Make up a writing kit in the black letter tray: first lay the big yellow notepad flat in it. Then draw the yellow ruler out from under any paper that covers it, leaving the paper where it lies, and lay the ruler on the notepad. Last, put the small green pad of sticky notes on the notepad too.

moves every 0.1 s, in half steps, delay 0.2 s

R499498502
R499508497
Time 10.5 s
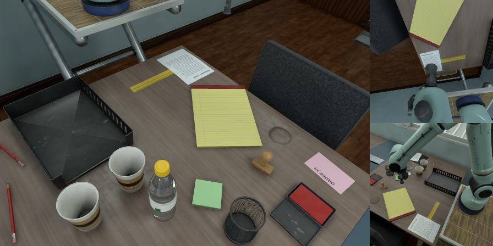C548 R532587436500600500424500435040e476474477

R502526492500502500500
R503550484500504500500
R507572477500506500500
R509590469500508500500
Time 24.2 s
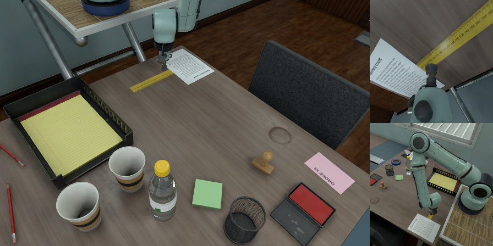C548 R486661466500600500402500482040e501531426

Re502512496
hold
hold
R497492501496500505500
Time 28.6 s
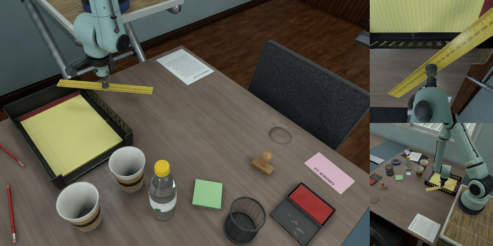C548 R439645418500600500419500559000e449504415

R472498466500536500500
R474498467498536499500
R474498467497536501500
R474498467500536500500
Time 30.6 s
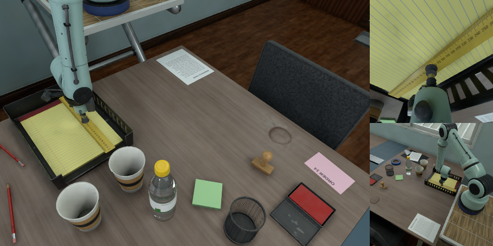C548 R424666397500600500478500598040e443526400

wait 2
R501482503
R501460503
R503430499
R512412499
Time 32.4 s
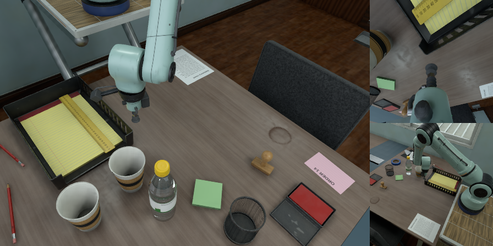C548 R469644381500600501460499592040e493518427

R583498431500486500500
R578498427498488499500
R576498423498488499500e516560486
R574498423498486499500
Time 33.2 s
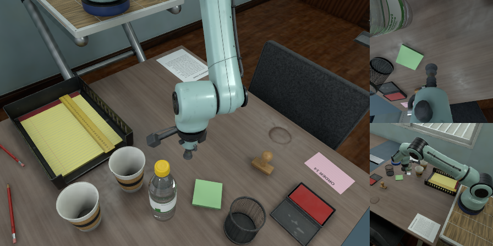C548 R509644348499600500441499581040e503541424

R533536465
R514536485498498499500
R504524495
R500512500
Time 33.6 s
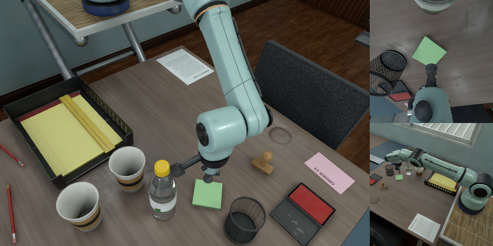C548 R520649337500600501436499577040e499560417

R499504502
hold
hold
hold
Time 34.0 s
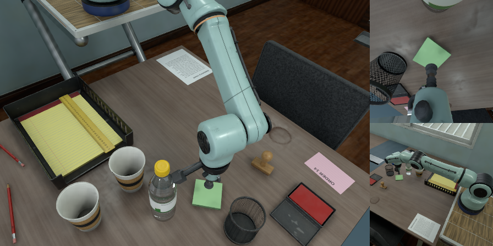C548 R521654335500600500435500576040e499564416

hold
hold
R499496502
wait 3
R501516503
R503536504500500500460
R501548503
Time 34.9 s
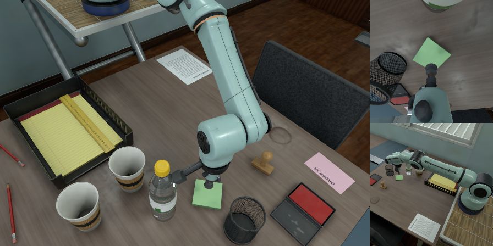C548 R521654335500600500435500576040e499564416

R501550503
R501538503
R500522500
R500508500
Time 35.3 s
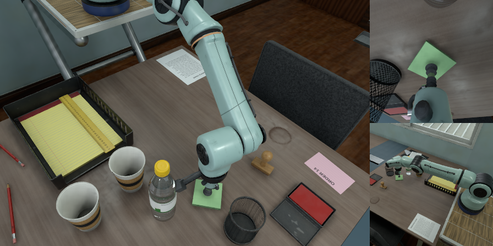C548 R521665336500600500435500576000e497573416

R499504502
hold
hold
R499490502
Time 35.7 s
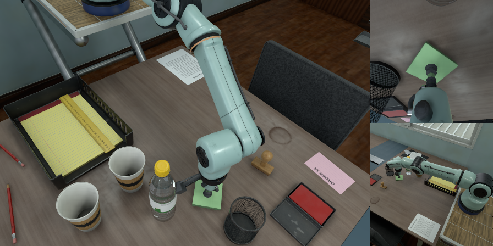C548 R521667335500600500435500576000e497576415

R499472502
R500446500
R499428502
R496418505
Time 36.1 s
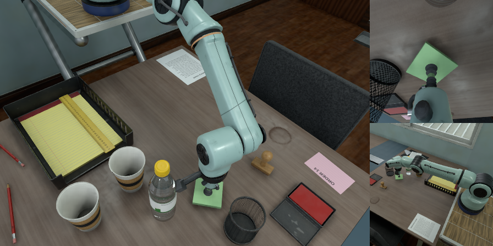C548 R521663336500600500435500576000e497573415

R490420511500502500500
R479438525500506500500e517426524
R471462537500506500500
R472482533502506501500
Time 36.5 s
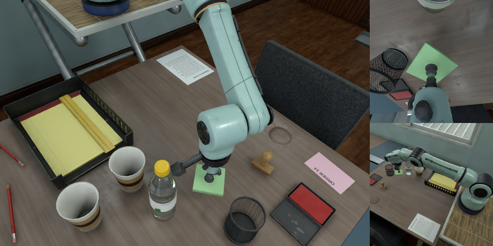C548 R520646337500600500436500577000e499558418

R480492523
R486496515500502500500
R493498510
R497498505500502500500
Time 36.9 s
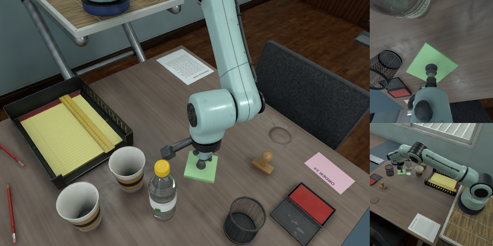C548 R515643343500600500439500579000e502547422

hold
hold
R486498515500502500500
R473498531500506500500
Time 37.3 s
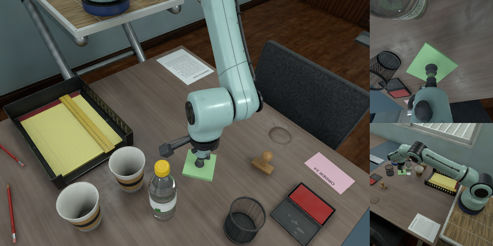C548 R514643344500600500440500580000e502545423

R457496550500510500500
R444496568500512500500
R433498581500516500500
R430498584499516502500
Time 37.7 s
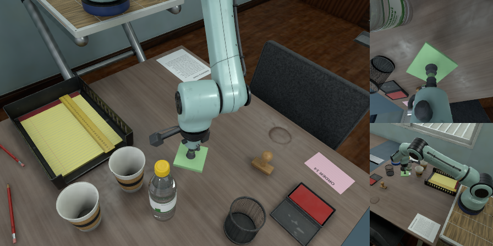C548 R507643352500600500444500583000e503539425

R425496581499516502500
R420496577502516501500
R415498565502518501500
R406498552502518501500
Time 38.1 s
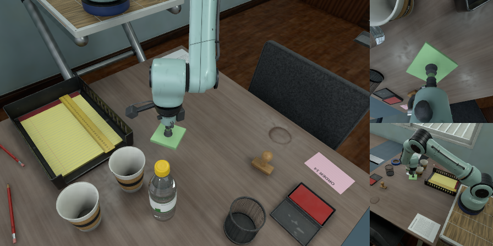C548 R491643370500600499455501589000e502526431

R399498537500518500500
R393498523500518500500e448482465
R392498507500518500500e444490459
R391498495500516500500e437496456
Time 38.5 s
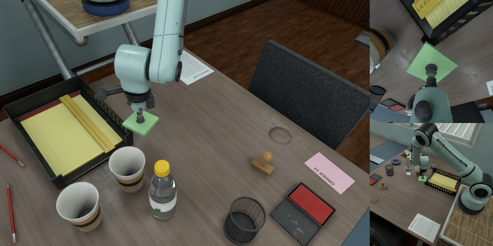C548 R470643380500600500468500595000e494517428

R391498491500516500500
R392498489500516500500
R392498489500516500500
R392498489500516500500
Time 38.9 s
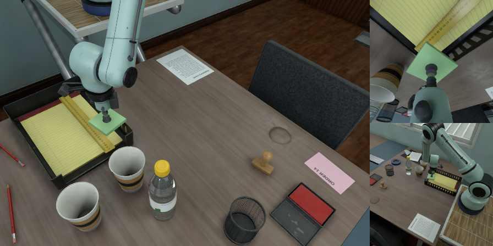C548 R446643379500600500480500598000e480516419

R393502490500516500500
R401514489500514500500
R430540492500510500500
R463564498500506500500
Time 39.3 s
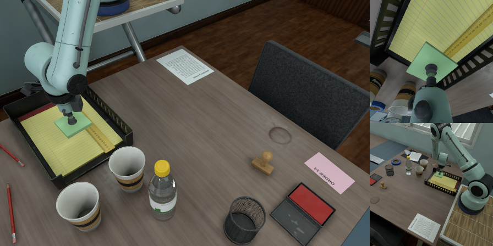C548 R422644377500600500492500600000e464517410

R487570500
R496560500
R501544503
R501528503
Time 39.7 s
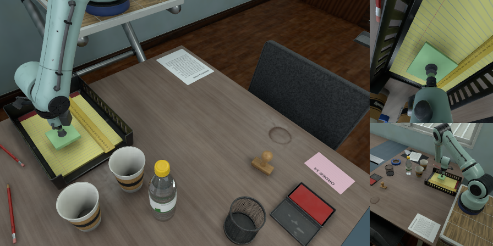C548 R415658376500600501496500600000e455527402

R499514502
R499508502500500500530
hold
hold
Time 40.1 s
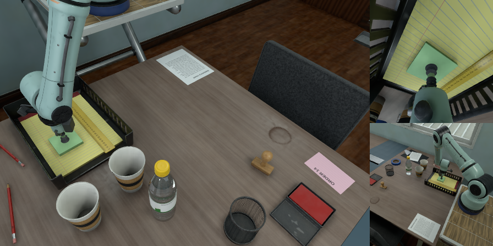C548 R415663376500600500496500600000e453533399

hold
hold
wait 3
R499484502
R499468502
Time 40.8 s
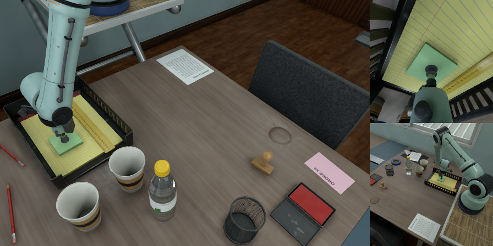C548 R415664376500600500496500600040e453534399

R501446503
R501428503
R501414503
R501410503
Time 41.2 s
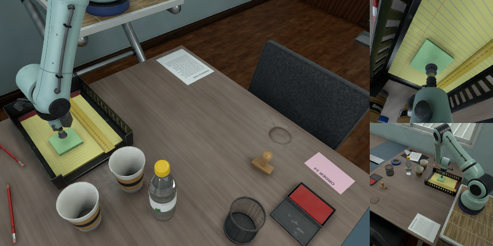C548 R415656376500600500496500600040e454528401

R499418502
R499434502
R499452502
R501466503
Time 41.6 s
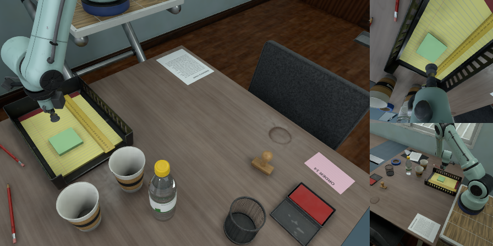C548 R415638376500600500496500600040e457515409

R501478503
R499488502
R499492502
hold
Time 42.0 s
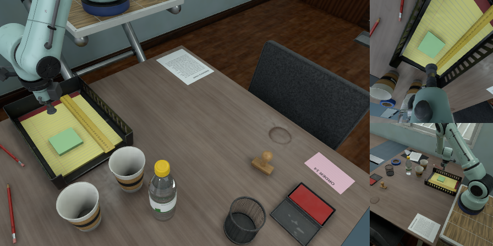C548 R415632376500600500496500600040e459510413

hold
hold
hold
hold
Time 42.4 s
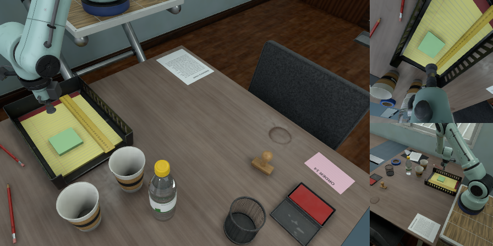C548 R415631376500600500496500600040e459509413

hold
hold
hold
hold
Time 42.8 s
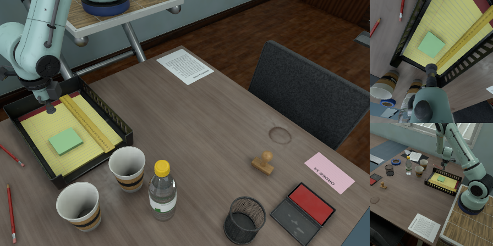C548 R415631376500600500496500600040e459509413

hold
hold
hold
hold
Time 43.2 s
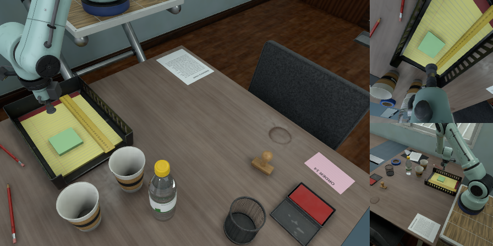C548 R415631376500600500496500600040e459509413

done
